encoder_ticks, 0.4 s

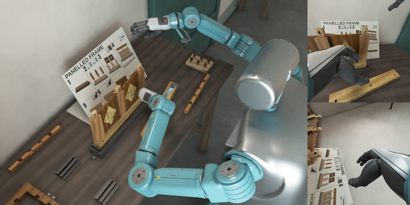R joints 75 41 -39 89 72 -42 -29, 692 -191 339, 71 20 -68, 38 70 60, 60, tips 15 9 124, 21 84 125, 4 85 125. L joints 69 19 -69 104 26 -65 101, 553 -72 149, 10 -66 -74, -99 -13 -2, 65, tips 15 -7 124, 21 -86 126, 4 -87 126. Torso joints 261. Base. Camera 25 758 1239, 35 -55 -76, -85 -53 0
2898,2515,1600,3062,2868,1572,1716,60,15,9,124,21,84,125,4,85,125,2832,2261,1267,3230,2347,1308,3194,65,15,-7,124,21,-86,126,4,-87,126,261,0,0,2048

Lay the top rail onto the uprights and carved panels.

2898,2515,1600,3063,2867,1572,1716,60,15,9,124,21,84,125,4,85,125,2712,2242,1227,3185,2182,1405,3256,65,15,-7,124,21,-87,126,4,-86,125,261,0,0,2048
